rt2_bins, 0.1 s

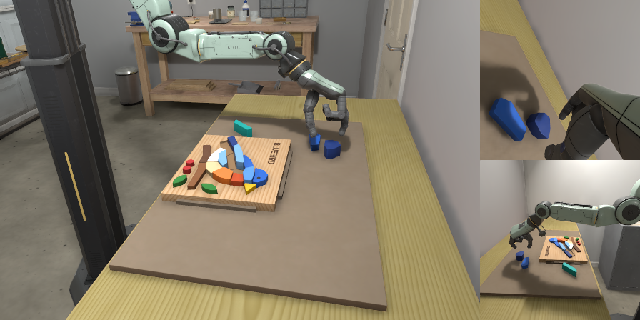R 681 -346 92, -2 -41 -91, 99 -11 3, 36, tips 20 18 149, 20 94 150, 8 53 89, -13 49 80. Base. Camera 390 -1269 509, 5 88 -47, 100 -7 -4

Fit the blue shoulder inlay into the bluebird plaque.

0 129 128 128 127 128 132 177 128 128 128 128 128 128 128 128 128 128 128 128 128 128 128
